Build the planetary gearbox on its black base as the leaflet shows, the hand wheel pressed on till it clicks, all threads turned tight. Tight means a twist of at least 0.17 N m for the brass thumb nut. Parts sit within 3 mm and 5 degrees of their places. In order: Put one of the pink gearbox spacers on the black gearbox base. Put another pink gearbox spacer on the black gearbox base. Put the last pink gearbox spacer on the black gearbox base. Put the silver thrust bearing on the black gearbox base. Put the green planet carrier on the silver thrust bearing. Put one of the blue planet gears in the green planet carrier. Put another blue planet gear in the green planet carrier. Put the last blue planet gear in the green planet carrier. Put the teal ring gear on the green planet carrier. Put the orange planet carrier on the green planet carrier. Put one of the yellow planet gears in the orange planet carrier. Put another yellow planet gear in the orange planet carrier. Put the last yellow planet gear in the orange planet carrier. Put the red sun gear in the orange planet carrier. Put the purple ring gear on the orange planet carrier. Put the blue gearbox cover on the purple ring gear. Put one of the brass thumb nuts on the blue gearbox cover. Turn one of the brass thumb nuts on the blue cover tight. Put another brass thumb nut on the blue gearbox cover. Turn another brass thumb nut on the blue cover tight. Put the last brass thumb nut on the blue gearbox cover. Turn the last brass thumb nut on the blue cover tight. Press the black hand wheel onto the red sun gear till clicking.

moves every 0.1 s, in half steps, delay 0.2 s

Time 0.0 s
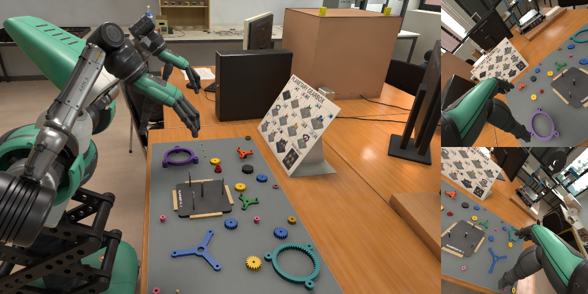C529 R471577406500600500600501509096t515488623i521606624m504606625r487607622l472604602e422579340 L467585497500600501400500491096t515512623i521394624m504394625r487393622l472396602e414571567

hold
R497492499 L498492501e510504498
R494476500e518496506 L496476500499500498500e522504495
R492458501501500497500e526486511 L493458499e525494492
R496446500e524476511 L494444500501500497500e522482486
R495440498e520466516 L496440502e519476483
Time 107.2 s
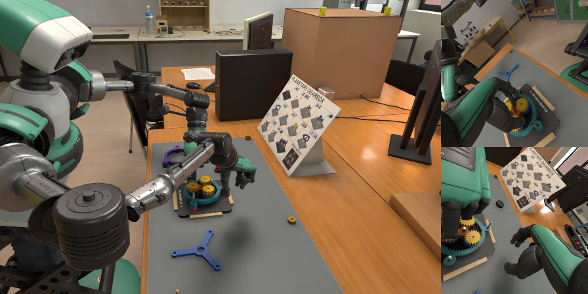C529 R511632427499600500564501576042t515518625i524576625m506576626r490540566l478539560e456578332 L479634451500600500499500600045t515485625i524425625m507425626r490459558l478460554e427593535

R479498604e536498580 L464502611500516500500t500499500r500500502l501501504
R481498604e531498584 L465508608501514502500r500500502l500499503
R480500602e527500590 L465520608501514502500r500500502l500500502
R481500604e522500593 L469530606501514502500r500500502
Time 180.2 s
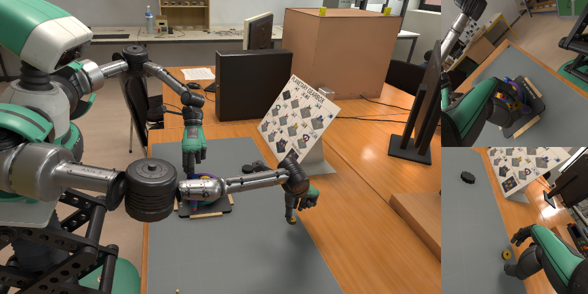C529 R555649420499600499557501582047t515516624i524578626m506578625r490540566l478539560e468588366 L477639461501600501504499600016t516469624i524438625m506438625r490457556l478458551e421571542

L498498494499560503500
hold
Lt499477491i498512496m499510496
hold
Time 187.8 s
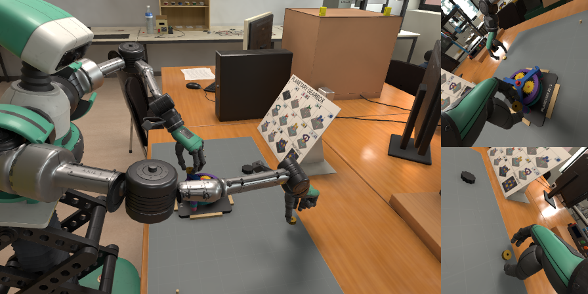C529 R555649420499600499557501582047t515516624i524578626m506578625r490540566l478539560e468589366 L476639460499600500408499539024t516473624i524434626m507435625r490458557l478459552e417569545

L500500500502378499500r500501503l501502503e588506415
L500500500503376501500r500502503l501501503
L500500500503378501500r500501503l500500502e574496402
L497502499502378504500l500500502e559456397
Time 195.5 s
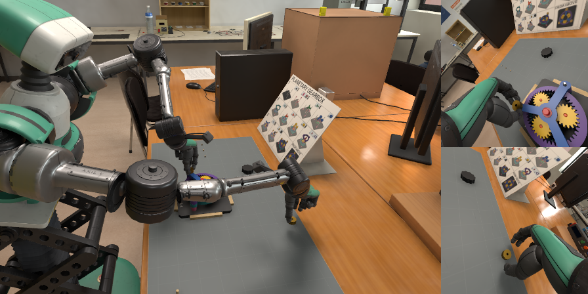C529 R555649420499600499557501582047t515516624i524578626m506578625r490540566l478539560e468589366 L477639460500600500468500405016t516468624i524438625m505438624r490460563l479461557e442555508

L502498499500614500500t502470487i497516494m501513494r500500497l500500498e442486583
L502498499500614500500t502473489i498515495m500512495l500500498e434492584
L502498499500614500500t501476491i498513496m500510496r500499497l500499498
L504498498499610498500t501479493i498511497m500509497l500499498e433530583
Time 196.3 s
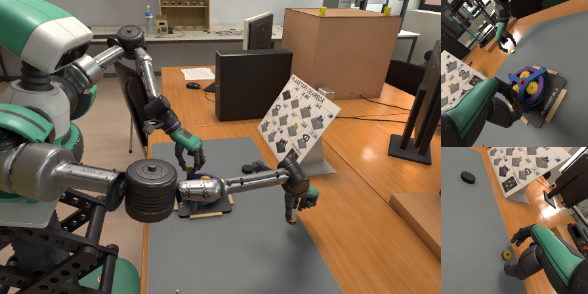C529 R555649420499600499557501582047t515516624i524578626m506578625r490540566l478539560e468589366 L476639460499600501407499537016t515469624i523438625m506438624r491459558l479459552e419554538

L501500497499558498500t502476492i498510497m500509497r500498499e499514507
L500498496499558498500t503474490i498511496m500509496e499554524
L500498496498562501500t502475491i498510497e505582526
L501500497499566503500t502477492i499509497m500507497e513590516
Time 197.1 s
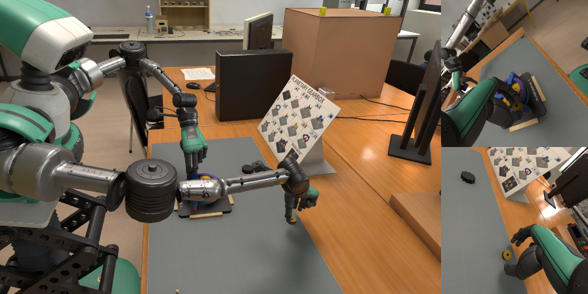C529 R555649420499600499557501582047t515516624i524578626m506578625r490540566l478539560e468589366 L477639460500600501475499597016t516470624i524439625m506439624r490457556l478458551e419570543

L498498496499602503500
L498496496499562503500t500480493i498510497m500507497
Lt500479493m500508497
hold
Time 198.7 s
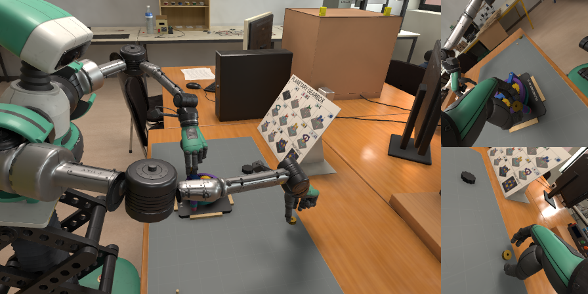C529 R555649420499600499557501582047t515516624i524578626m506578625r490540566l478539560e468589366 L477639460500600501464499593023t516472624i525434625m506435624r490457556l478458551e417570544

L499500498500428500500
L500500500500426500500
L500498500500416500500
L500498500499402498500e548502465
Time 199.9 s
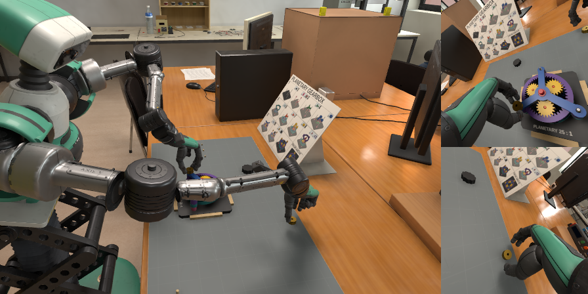C529 R555649420499600499557501582047t515516624i524578626m506578625r490540566l478539560e468589366 L476639460500600499431500428022t516472624i525434625m506435625r490457556l478458551e439566521

L497496499501416502500
L499498498501462502500e505490476
hold
hold
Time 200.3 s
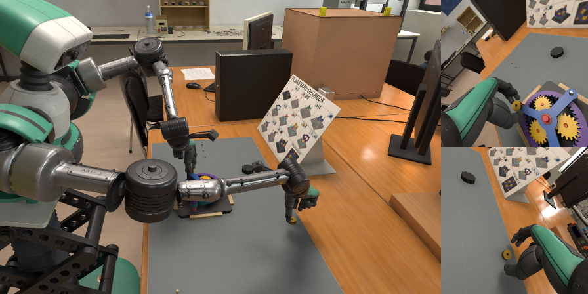C529 R555649420499600499557501582047t515516624i524578626m506578625r490540566l478539560e468589366 L477639460501600500498500400022t516472624i525434625m506435625r490457556l478458551e444559505

L498498501
hold
Lt499500500i499501500m500500501r500502505l500502504
L500500500500504500500t499496500i499504500m500503500r500503510l501503509
L498498501500510500500m500503500l501502508
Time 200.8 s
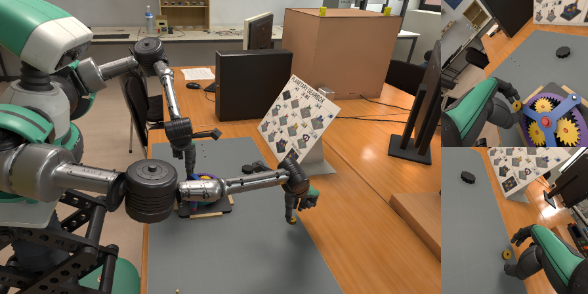C529 R555649420499600499557501582047t515516624i524578626m506578625r490540566l478539560e468589366 L477639460500600501502501400022t516472624i525434625m506435625r490457556l478458551e444558504

L498498501500542500500t499499500i499500500m500501500
L498500501500582500500t501485495i499506497m500506497r500499500l500499499e480474535
L500500500499608498500t502472489i498513495m500512494r500500497l501500497
L500498500499614498500t503467485i498516494m499515493r500500497l501500497e461472562
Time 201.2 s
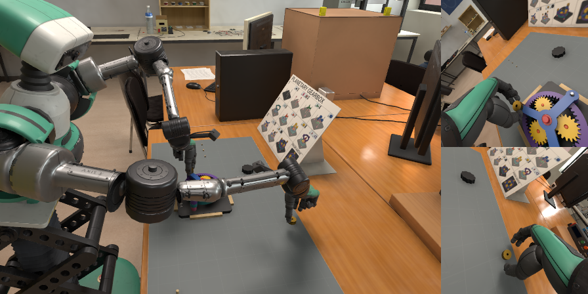C529 R555649420499600499557501582047t515516624i524578626m506578625r490540566l478539560e468589366 L477639460500600501489500401020t516471624i524436626m506437625r490460565l479461560e444557506

L500498500500614500500r500500497l501500497e452474572
L502498499500614500500t503467485i498516494m499516493r500500497
L502498499499612498500m500515493l500500498e435490584
L502498499499612498500t503469486i497516495r500500497l500500498
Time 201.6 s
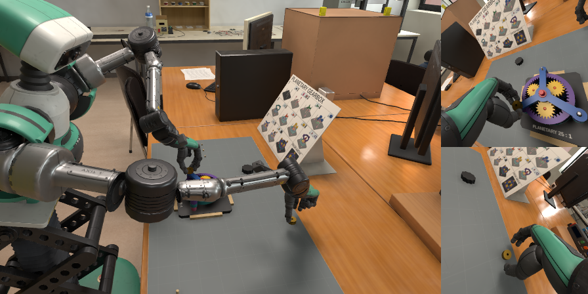C529 R555649420499600499557501582047t515516624i524578626m506578625r490540566l478539560e468589366 L476639460500600500421500439015t516468623i524437624m505438624r490459562l479461556e436551518

L502498499500610500500t503470487i497514495m501513494l500499498e433530583
L502498499500608500500t502472489i498513496m500512495r500499497l500499498
L501498497500594500500t502475490i498512496m500511495l500499498e461504532
L501500497499576498500t502477492i498510497m500510496
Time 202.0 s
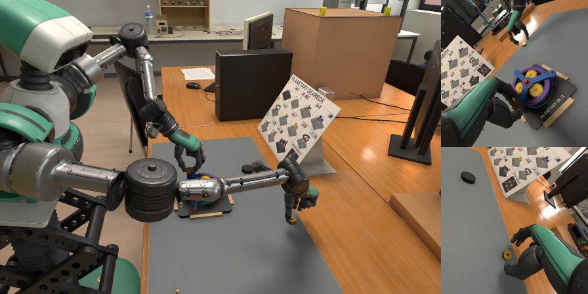C529 R555649420499600499557501582047t515516624i524578626m506578625r490540566l478539560e468589366 L476639460499600501401499516016t516468624i523438625m505438624r490460559l479460553e423553535

L501500497500562500500t501480493i498509497m500509497r499499499l500499499
L501498497498558501500t501481493i499508497m500508497
L501498497498558501500t501482494m500507497r500499499e501542517
L501498497500562500500i499507498r500499499e504584524
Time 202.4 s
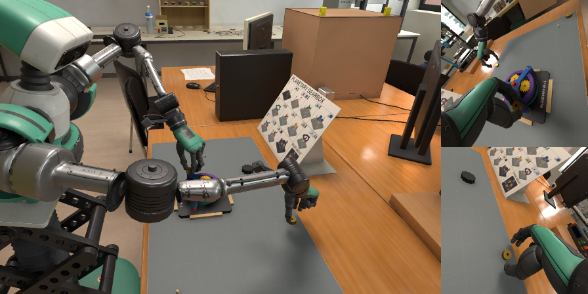C529 R555649420499600499557501582047t515516624i524578626m506578625r490540566l478539560e468589366 L476639460500600501426500567016t515469624i523438625m506438625r490459557l478459551e417552539

L499498498500566500500t502477492i498508498m500508497e507592523
L499498498498572501500t502475491i498510497m500509496e517590508
L499498498499588503500t502474490i498511496e534580488
L499498498501606502500t501475491
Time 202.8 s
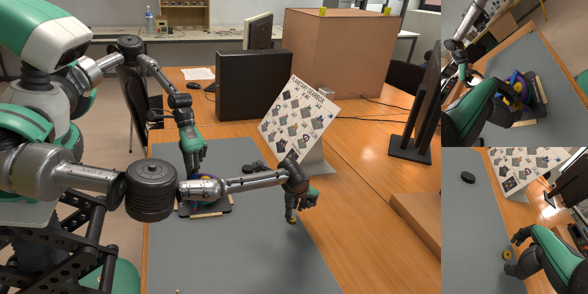C529 R555649420499600499557501582047t515516624i524578626m506578625r490540566l478539560e468589366 L477639460501600501462499592016t516470624i524438625m506439625r490457556l478459551e417565543

L498498496499614503500t501477491
L498498496499606503500e567518437
L498496496499566503500t500478492i498511496m500509496
L498496496501526502500
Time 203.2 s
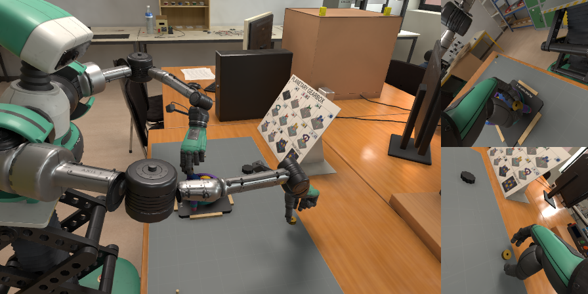C529 R555649420499600499557501582047t515516624i524578626m506578625r490540566l478539560e468589366 L477639460501600501530499595016t516469624i523437625m506438625r490457556l478459551e427577538

Lt500479492
hold
Lt500485495i499508498m500506497
L497496497500494500500t500495499i500502500m500502500
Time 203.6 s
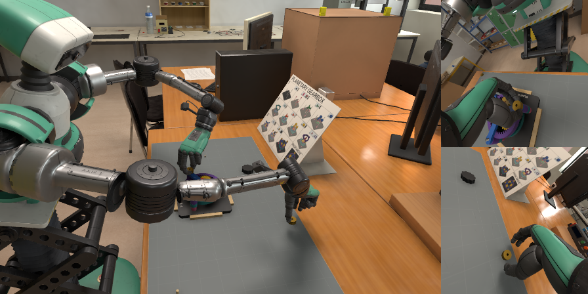C529 R555649420499600499557501582047t515516624i524578626m506578625r490540566l478539560e468589366 L477639460500600500556500583016t516469624i523437625m506438625r490457556l478459551e432578532

L497498499500478500500t500501500i500499500m500499500
L497498499500440500500i500498500m500498500
L497500499500404500500t500501500i500498500m500498500e441482555
L497498499500392500500
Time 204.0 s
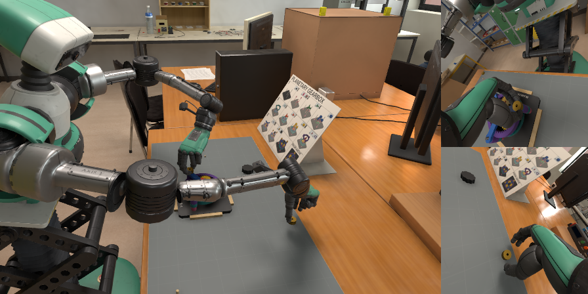C529 R555649420499600499557501582047t515516624i524578626m506578625r490540566l478539560e468589366 L477639460500600500551500586019t516471624i524437625m506438625r490457556l478459551e431578533

L497498499500396500500m500499500e446460538
L497500499498408501500i500501500
L497500499497420499500t501499499e471454512
L499500498500428500500
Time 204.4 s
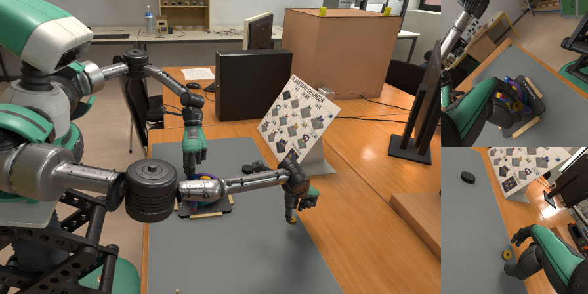C529 R555649420499600499557501582047t515516624i524578626m506578625r490540566l478539560e468589366 L477639460500600501483499598022t516472624i524435625m506436625r490457556l478459551e419573543

L499498498500430500500
L497500499500428500500t501498500e500478496
L500498500500426500500
L503498501500420500500t500499500
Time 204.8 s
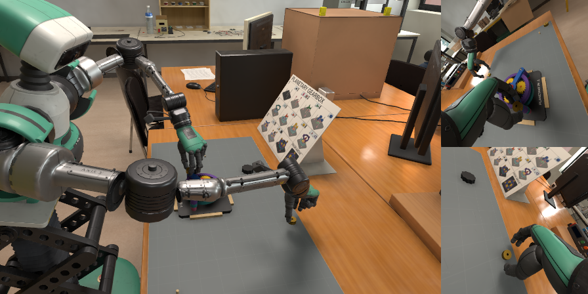C529 R555649420499600499557501582047t515516624i524578626m506578625r490540566l478539560e468589366 L476639460500600500434500575022t516473624i524436625m506436625r490457556l478459551e415565545

L502498499500406500500
L500500500500394500500e563500449
L500500500502386499500
L500500500502382499500e583498413
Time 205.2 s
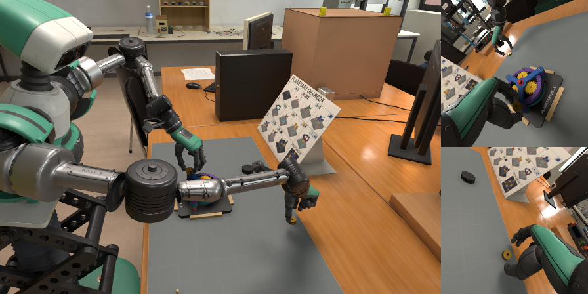C529 R555649420499600499557501582047t515516624i524578626m506578625r490540566l478539560e468589366 L476639460499600500404499527021t516472624i524436625m506435625r490457556l478459551e420564542

L500498500500378500500
L498498501503386501500e565516416
L496502500503428503500
L497500499503472501500
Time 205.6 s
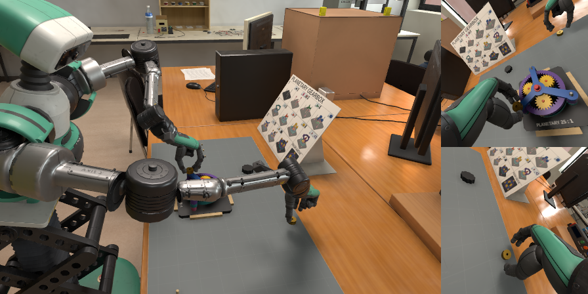C529 R555649420499600499557501582047t515516624i524578626m506578625r490540566l478539560e468588366 L477639460501600499416500446022t516472624i524436625m506435625r490457556l478459551e435564526

hold
hold
hold
L500500500
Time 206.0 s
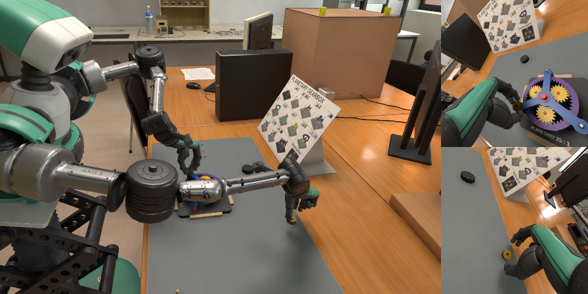C529 R555649420499600499557501582047t515516624i524578626m506578625r490540566l478539560e468589366 L476639460501600500437501422022t516472624i524436625m506435625r490457556l478459551e440567519

Lt499499501m500502501r500502510l501502509
L500500500500506500500t499497500m500503500
L503500501500518500500t499495499i500504499m500502499l500501506
L503500501500556500500t501481494i499510497m500508496r500500499l500500499e473488540
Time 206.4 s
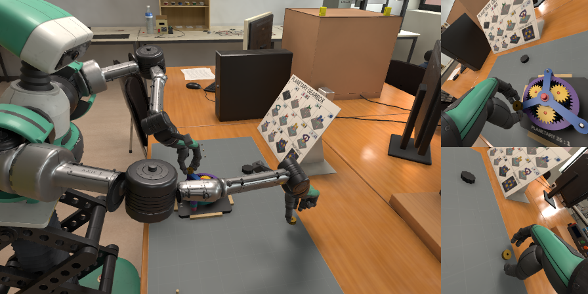C529 R555649420499600499557501582047t515516624i524578626m506578625r490540566l478539560e468589366 L476639460500600501437501423021t516472624i524435625m506436625r490458558l479460553e440567519

L502500499500594500500t503469487i498516495m500513494
L500498500500616500500t503466485i498515495m500514493r500500497l501499497e428484587
L501498502500620500500t503466485i497515495m499516493r500500497
L501498502500616500500l501499498e418500578
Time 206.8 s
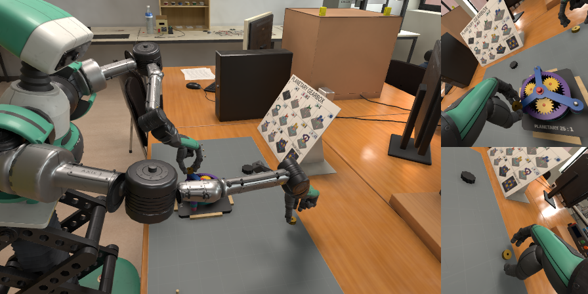C529 R555649420499600499557501582047t515516624i524578626m506578625r490540566l478539560e468589366 L477639460500600500413500451016t516470624i524439625m506438624r490460563l478461558e435565527

L503498501499610498500t502470487i497513495m499514494r500500497l500500498e432498555
L503500501499598498500t500474489i498512495m500512495l500500498e452482531
L503500501497582499500t499478492i499510497m501509497r500499497l500500498
L502498499498572501500t498481493i499508497m501508497l500499498
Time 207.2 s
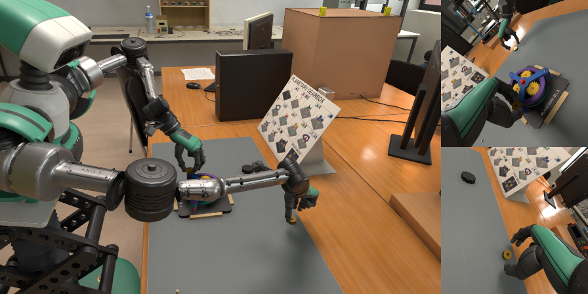C529 R555649420499600499557501582047t515516624i524578626m506578625r490540566l478539560e468589366 L476639460499600501405499531015t518469624i523439625m505439624r490459560l479460555e420564541

L502498499498570501500t497482494i499507498m501507497r500499498l500499498
L504498498499570498500t497484495i499506498m500507497l500499498e504532505
L504498498497568499500t498485495r500499499e509564507
L502498499498570501500i499505499m500506498e516578502
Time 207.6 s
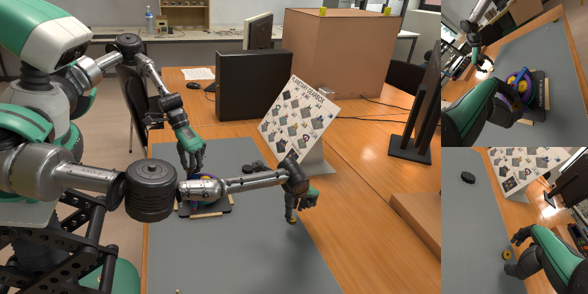C529 R555649420499600499557501582047t515516624i524578626m506578625r490540566l478539560e468589366 L476639460500600501436499577016t517470624i524439625m506438625r490459557l478459552e416561544

L503498501500584500500t498481494i498506498m500507497r499499499
L502498499500602500500t499477492i498509497m500509496
L502498499498614501500t499476491i498510496m499510495
L502498499499616503500
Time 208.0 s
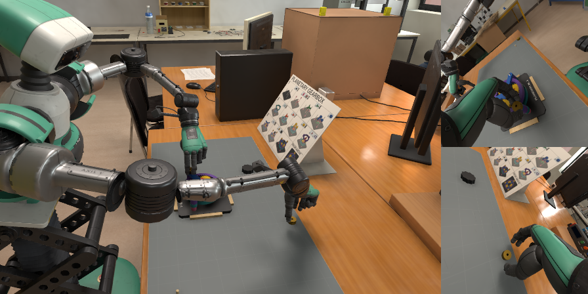C529 R555649420499600499557501582047t515516624i524578626m506578625r490540566l478539560e468589366 L477639460500600501483499599017t517470624i524439625m506438625r490458556l478458551e419574544

L501498497498582501500t499476491i498511496
L501496497498536501500t499473490i498513496m500512495
Lt499472489i498514495m500512495
Lt499473489
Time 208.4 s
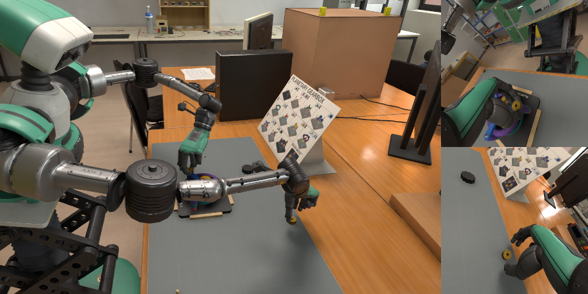C529 R555649420499600499557501582047t515516624i524578626m506578625r490540566l478539560e468589366 L477640460500600500553500585016t517469624i524438625m505438624r490457556l478458551e431580533

Lt499478492i497511496m500510496
L500498496500496500500t500491498i499504499m500504499
L500498496500488500500t501500500i500499500m500499500
L499498498502454499500t500501500i500499500e473488529
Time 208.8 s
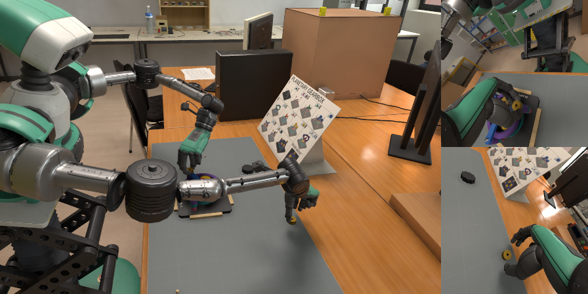C529 R555649420499600499557501582047t515516624i524578626m506578625r490540566l478539560e468589366 L477640460500600500556500583016t517469624i525438625m506438625r490457556l478458551e432581532

L499500498502414499500i500498500m500498500
L500500500500390500500t499500499i500498500m500498500
L498500501500386500500e438464548
L497498499500396500500
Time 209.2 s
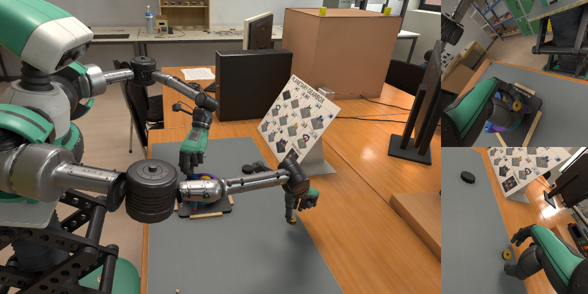C529 R555650420499600499557501582047t515516624i524578626m506578625r490540566l478539560e468589366 L477640460500600501527499596021t517472625i525436625m506437625r490457556l478458551e426579538

L497498499499412498500e467456518
L499500498499420498500
L499498498499424498500e493468499
L500498500498424501500
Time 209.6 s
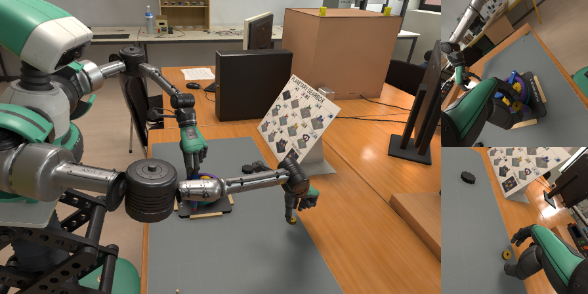C529 R555649420499600499557501582047t515516624i524578626m506578625r490540566l478539560e468589366 L477639460500600501455499589023t517472624i525435625m506435625r490457556l478458551e416571545

L503498501500424500500
L501500502500414500500
L502498499499402498500e547500467
L502500499499392498500
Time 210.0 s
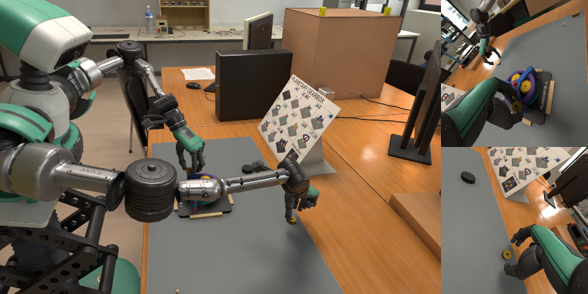C529 R555649420499600499557501582047t515516624i524578626m506578625r490540566l478539560e468589366 L476639460499600500416499554023t517472624i525435625m506435625r490457556l478458551e416568545

L500498500502386499500r500500501l500500501e581502429
L500500500501384502500e583502413
L500500500503384501500t500499500
L497498499503412501500
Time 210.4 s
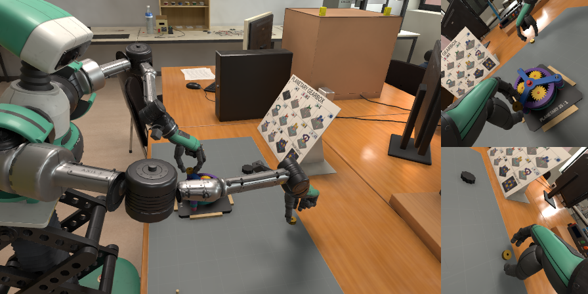C529 R555649420499600499557501582047t515516624i524578626m506578625r490540566l478539560e468589366 L477639460500600499402500482023t517473624i525435625m506435625r490458556l478458551e428568536

L496500500503456501500
L498500501
Lr500501500
Ll501501500
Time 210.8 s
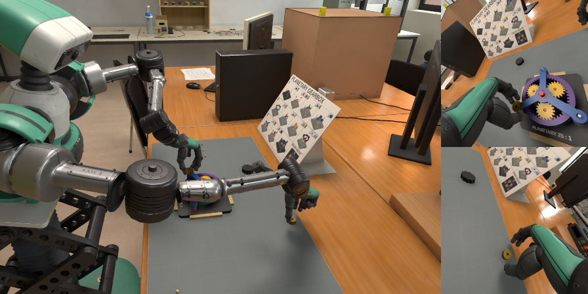C529 R555650420499600499557501582047t515516624i524578626m506578625r490540566l478539560e468589366 L477639460501600500429500429022t517472624i525435625m506435625r490458557l478458552e439570523

hold
Lt499501500i499501500r500500503l501501502
L498500501500504500500t498497500i499504500m501503500r500501509l501502508
L498500501500510500500
L498500501500538500500
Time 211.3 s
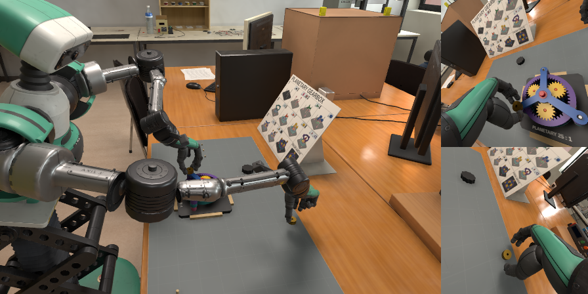C529 R555649420499600499557501582047t515516624i524578626m506578625r490540566l478539560e468589366 L477639460500600500430500429023t517472624i524435625m506435625r490459558l478459552e439571522

L500500500500578500500t500493499i499504499m500503499r500500501l500500501e455482558
L500498500500606500500t502480493i498511496m499509496r500500497l500499498
L500498500500616500500t503468486i497516493m499515493l501500497e420490584
L500498500500614500500t503467485i498517493r500500497l501499497
